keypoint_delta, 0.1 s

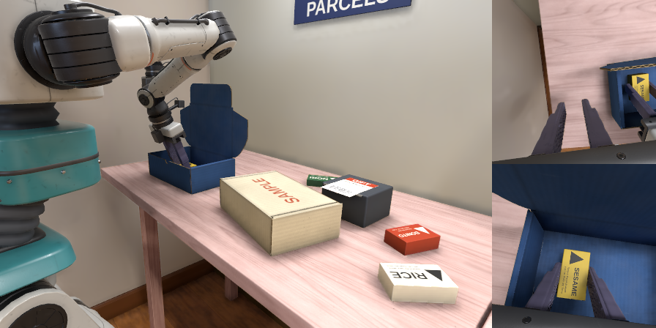R -207 287 971, 27 93 26, 69 0 -73, 45. L -320 158 1114, 0 100 0, 69 0 -72, 30. Base. Camera 1110, 0 27 96, 100 -1 0

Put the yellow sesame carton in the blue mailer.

R500500500491500509509500490 L500500500 B500500500
